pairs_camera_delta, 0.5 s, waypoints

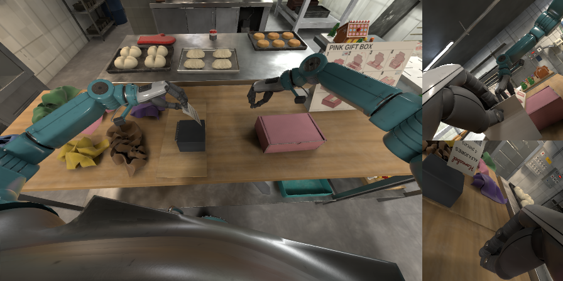R 175 -148 583, -16 48 86, -90 -43 8, 0, tips 14 39 123, 22 48 125, 4 49 125. L -96 -117 476, 72 33 61, -67 57 47, 0, tips 15 -45 123, 21 -54 125, 6 -55 125. Base. Camera 542, 0 -55 -83

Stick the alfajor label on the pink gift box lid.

R: position x=+0 y=+0 z=+0 thumb thumb_x=+1 thumb_y=+2 thumb_z=-1 index index_x=+0 index_y=+2 index_z=+0 middle middle_x=+0 middle_y=+0 middle_z=+0 | L: position x=+34 y=-12 z=-2 rotation rx=-0.6 ry=-13.2 rz=-10.2 thumb thumb_x=+3 thumb_y=-24 thumb_z=-12 index index_x=-1 index_y=+20 index_z=-10 middle middle_x=+0 middle_y=+11 middle_z=-6 | base forward=+0 left=+0 turn_left=+0.0
